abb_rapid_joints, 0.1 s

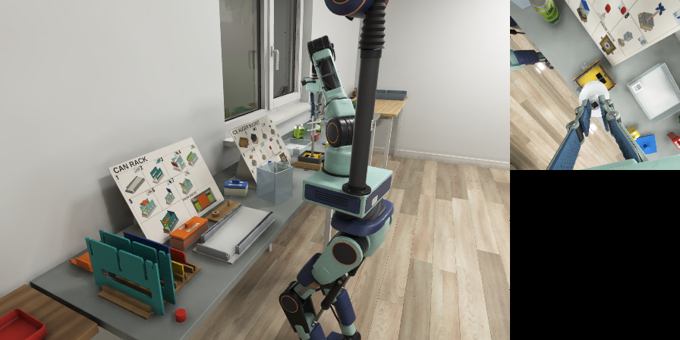R joints 33 38 -32 69 20 79 -141, 397 -449 283, 1 2 -100, 98 -20 1, 19. Torso joints 361. Base. Camera -424 1069 620, 59 -73 -35, -78 -62 -2
MoveAbsJ [32.7,38.0,-32.0,68.9,20.3,78.8,-141.4], vmax, fine, tool0;
g_MoveTo 18.7;
Set_torso [361.5];
Set_base [0.0,0.0,0.0];

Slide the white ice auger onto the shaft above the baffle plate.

MoveAbsJ [32.0,38.0,-32.7,70.4,20.8,77.1,-141.9], vmax, fine, tool0;
g_MoveTo 0.5;
Set_base [0.0,-0.1,0.0];
